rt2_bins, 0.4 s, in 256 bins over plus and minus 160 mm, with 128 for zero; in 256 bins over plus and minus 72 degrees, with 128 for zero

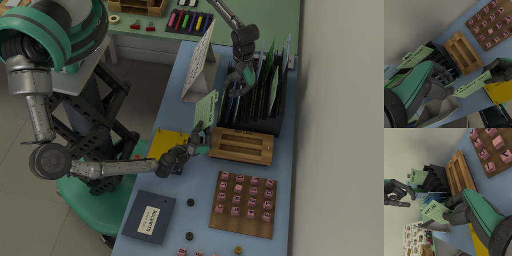R 460 -73 134, -12 99 6, 78 14 -62, 0, tips 15 38 124, 24 52 126, 6 52 125, -10 42 56, -22 42 51. L 522 27 220, -58 -5 -81, -81 -7 59, 15, tips 15 -32 125, 23 -62 125, 7 -62 125, -10 -40 65, -22 -39 58. Base. Camera 630 -882 1184, -15 59 -79, 97 25 0

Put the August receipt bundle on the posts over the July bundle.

0 101 107 126 121 152 124 255 128 128 128 128 128 128 128 128 128 128 128 128 128 128 128 176 155 143 130 101 127 213 128 128 128 128 128 128 128 128 128 128 128 128 128 128 129 128 128 128
